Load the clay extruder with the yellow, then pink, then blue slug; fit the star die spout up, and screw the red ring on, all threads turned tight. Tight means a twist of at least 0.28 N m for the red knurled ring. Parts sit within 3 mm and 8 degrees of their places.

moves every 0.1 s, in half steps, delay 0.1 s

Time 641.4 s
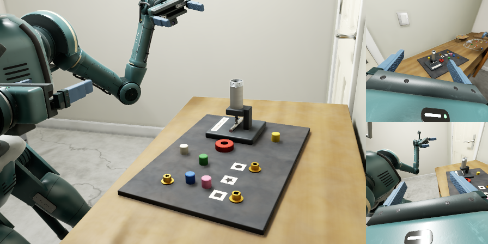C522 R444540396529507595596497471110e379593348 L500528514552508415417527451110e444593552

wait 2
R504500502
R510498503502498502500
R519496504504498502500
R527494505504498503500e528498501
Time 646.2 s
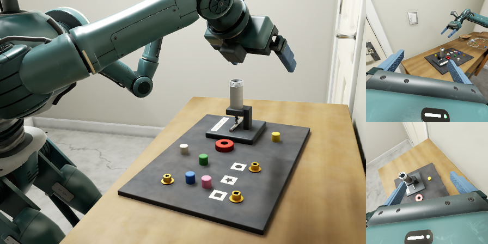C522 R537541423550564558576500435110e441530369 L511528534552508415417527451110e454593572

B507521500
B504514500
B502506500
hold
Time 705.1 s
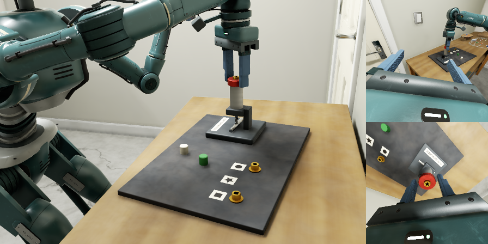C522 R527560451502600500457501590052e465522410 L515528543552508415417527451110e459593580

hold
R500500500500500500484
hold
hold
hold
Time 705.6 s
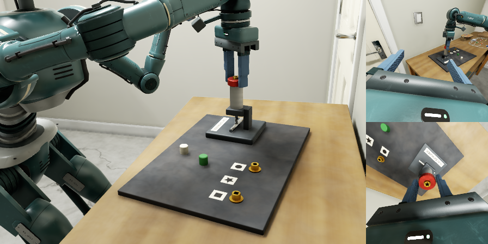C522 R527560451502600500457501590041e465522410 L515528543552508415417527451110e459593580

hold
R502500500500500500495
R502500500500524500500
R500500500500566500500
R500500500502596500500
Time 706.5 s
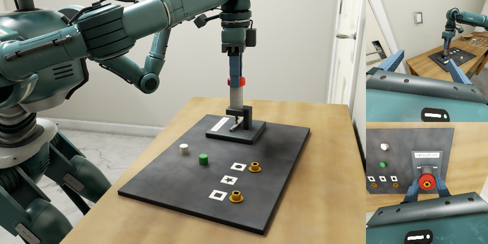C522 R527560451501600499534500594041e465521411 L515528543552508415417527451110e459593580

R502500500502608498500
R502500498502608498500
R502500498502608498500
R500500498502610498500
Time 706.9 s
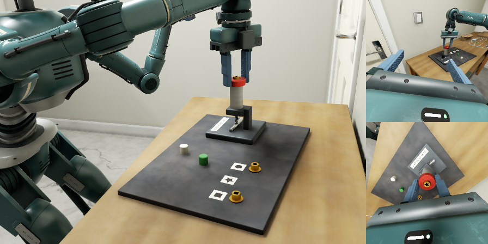C522 R527560451500600499591500542041e465519411 L515528543552508415417527451110e459593581

R500498498502610498500
R500498498502608498500
R500498498500608498500
R500498498500608500500
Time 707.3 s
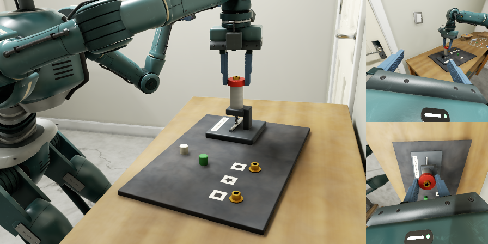C522 R528560451501600500593499465041e465519411 L515528543552508415417527451110e459593581

R500498498500608500500
R500498498500610500500
R500498498502610500500
R500498500502608500500
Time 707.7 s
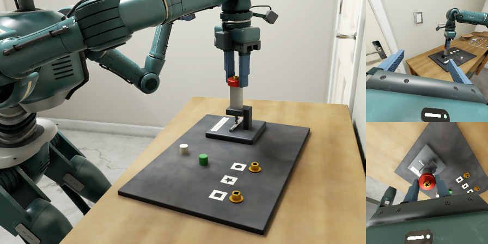C522 R528560451501600500540499408041e464518411 L515528543552508415417527451110e459593581

R500498500502608500500e496486502
R498498500502608500500
R498498500502608500500
R500498500502608500500
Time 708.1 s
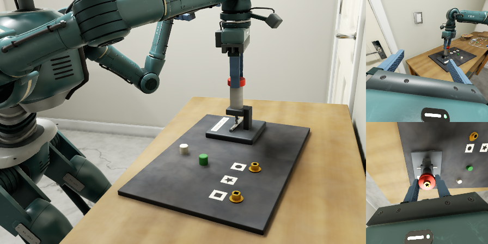C522 R528560451501600500463500407041e464515411 L515528543552508415417527451110e459593580

R500498500502610500500
R500498500502610498500
R500498500502608498500
R500498500502608498500
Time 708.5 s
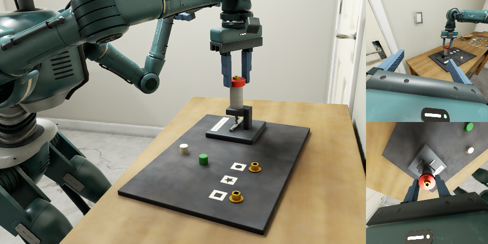C522 R527560451501600500408501461041e463514412 L515528543552508415417527451110e459593581

R500498500502608500500
R500498502502608500500
R500498502502608500500
R500498500500586500500
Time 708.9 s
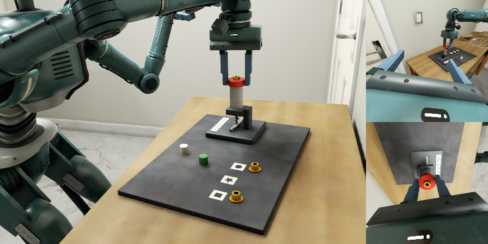C522 R527561451501600500407501538041e463512412 L515528543552508415417527451110e459593581

R502498500500544500500
hold
hold
R502498500500498498511
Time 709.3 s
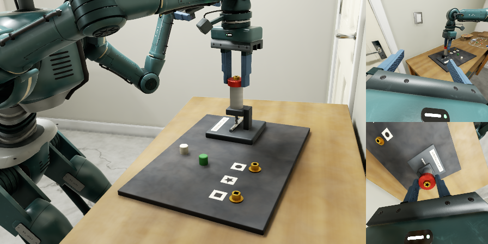C522 R527561451501600499429501570041e462511413 L515528543552508415417527451110e459593581

hold
R500498500500500500500
hold
R500502500500492500500
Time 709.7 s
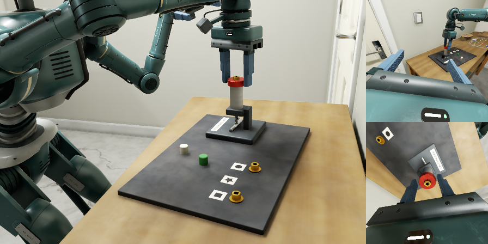C522 R528560451502600499429501570052e462511413 L515528543552508415417527451110e459593581

R500502500500454500500
R500500500500414500500
R500500500498394500500
R500500500498390500500e502504500
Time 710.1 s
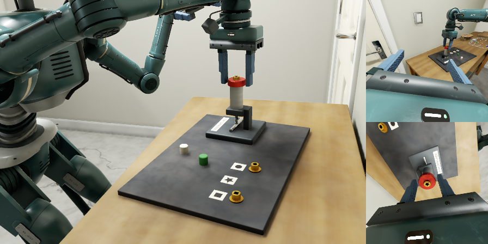C522 R527560451501600500411501545052e463512412 L515528543552508415417527451110e459593581

R500502500498390500500
R500500500498390500500
R500500500498390500500
R500500500498390500500
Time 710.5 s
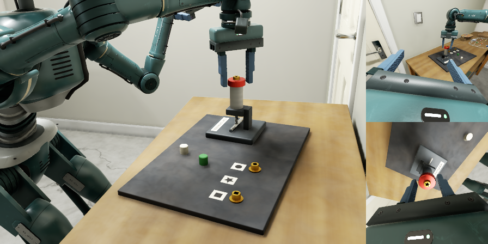C522 R527560451501600500406501467052e463514412 L515528543552508415417527451110e459593580

R500500500498390500500
R500500500498390500500
R500500498498392500500
R500500500500392500500
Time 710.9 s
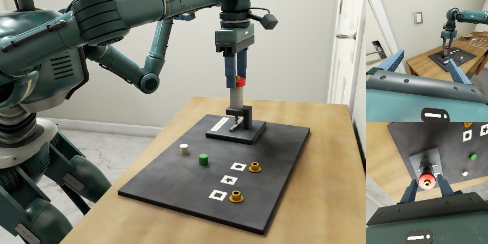C522 R527560451501600499459500409052e464516411 L515528543552508415417527451110e459593580

R500500500500390500500
R500502500498390500500
R500502500498390500500
R500500500498390500500
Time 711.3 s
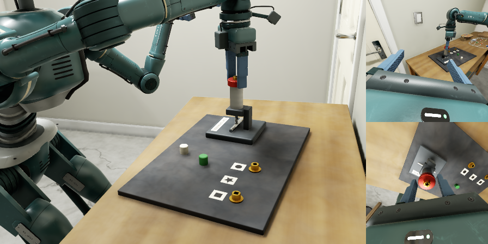C522 R527560451502600500536499407052e464518411 L515528543552508415417527451110e459593580

R500498500498390500500
R500500500498390500500
R500502500498390502500
R500500500498398502500
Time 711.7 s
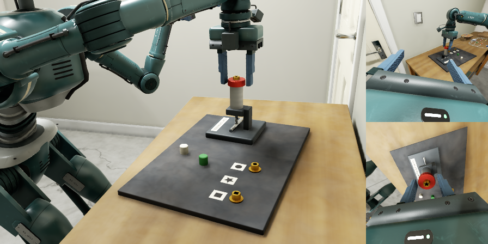C522 R527560451502600500592498461052e465519411 L515528543552508415417527451110e459593580

R500500500500434500500
hold
R500500500500496500500
hold
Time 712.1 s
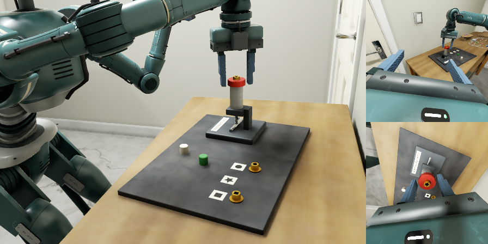C522 R527560451501600500600499509052e465520410 L515528543552508415417527451110e459593580

hold
R500500500500500500486
hold
hold
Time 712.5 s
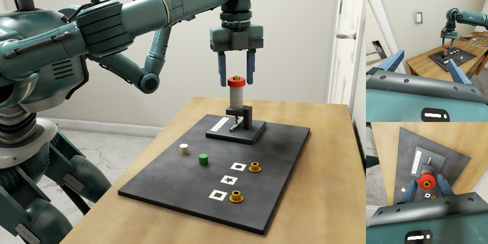C522 R527560451501600500600499510047e465520411 L515528543552508415417527451110e459593580

hold
R500500500500508500500
R500500500500542500500
R500500500502582500500e498490500
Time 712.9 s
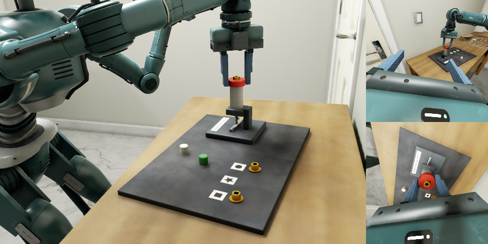C522 R527560451501600500600499508041e465520411 L515528543552508415417527451110e459593580

R500500500502602500500
R500500500500604500500
R500500500500604500500
R500500500502606498500
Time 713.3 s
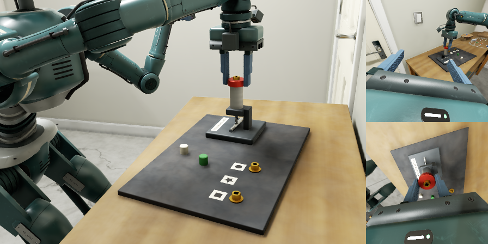C522 R527560451501600500583499445041e465518411 L515528543552508415417527451110e459593580

R500500500502606498500
R500500500502606500500
R500498500500606500500
R500498500500604500500
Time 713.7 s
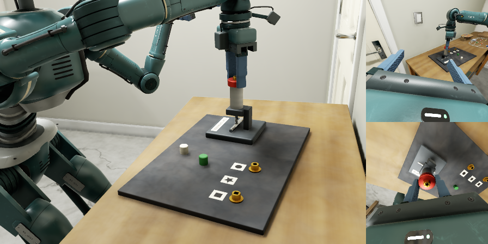C522 R527561451501600500521500402041e464517411 L515528543552508415417527451110e459593581

R500498500502604500500
R502500500502606500500e497486504
R502500500502606500500
R500500500502600500490
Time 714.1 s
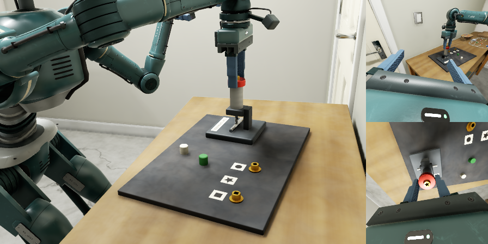C522 R527560451501600500448500414041e464515411 L515528543552508415417527451110e459593581

R500502500502568500490
R500502500500536500500
R500502500500518500500
R500504500500516500500
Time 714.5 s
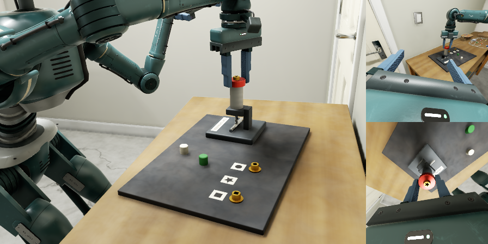C522 R527560451501600500413501450041e463514412 L515528543552508415417527451110e459593580

R500504500500516500500
R500504498500514500500
hold
hold
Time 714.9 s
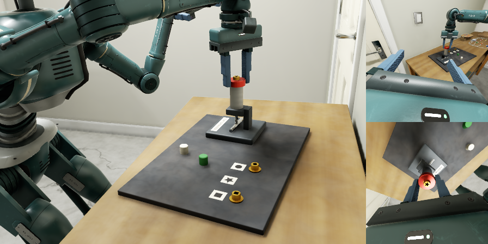C522 R527561451501600500409501458041e463514412 L515528543552508415417527451110e459593580

R500506498500516500500
R502508498500526500500
R500508498500520500500
hold
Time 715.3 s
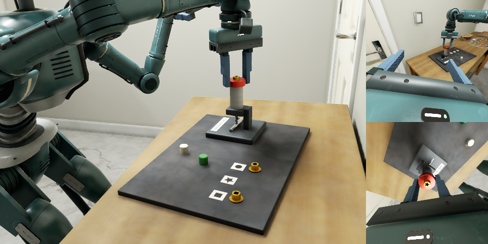C522 R527561451502600500406501467040e463514412 L515528543552508415417527451110e459593580

R500506500
hold
R500506500500506502507
R500506498500532502500
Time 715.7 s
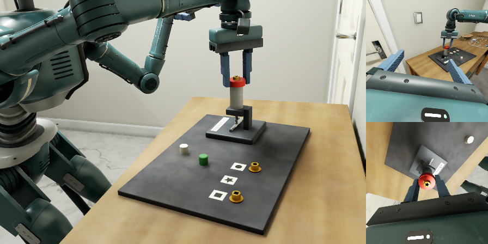C522 R527561451502600500404502471040e463514412 L515528543552508415417527451110e459593580

R500504500500558500500
R500502500500572500500
R500500500502578500500
R500498500502578498500
